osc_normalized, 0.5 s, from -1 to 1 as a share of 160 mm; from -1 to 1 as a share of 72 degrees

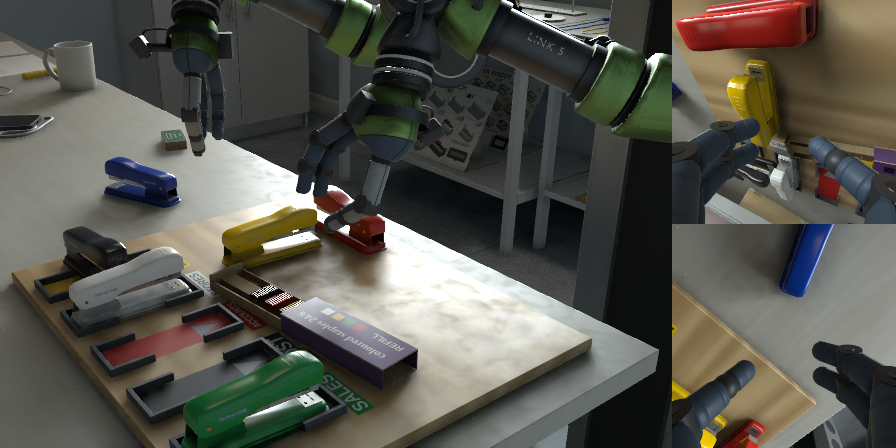R 429 -372 857, -1 0 -100, -65 -76 0, 47, tips 0 -33 146, 12 31 147, -12 31 147. L 420 -111 845, 35 -43 -83, 20 90 -38, 40, tips 0 29 145, 12 -28 146, -12 -28 147. Camera 873 525 1160, -54 -74 -40, -80 59 -1

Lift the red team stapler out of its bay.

[0.001, -0.002, -0.001, 0.000, 0.000, 0.000, 0.25, 0.000, 0.000, 0.000, 0.000, 0.000, 0.000, 0.000, 0.000, 0.000, -0.197, -0.232, 0.014, 0.288, 0.068, -0.449, 0.36, 0.000, 0.000, 0.000, 0.000, 0.000, 0.000, 0.000, 0.000, 0.000]
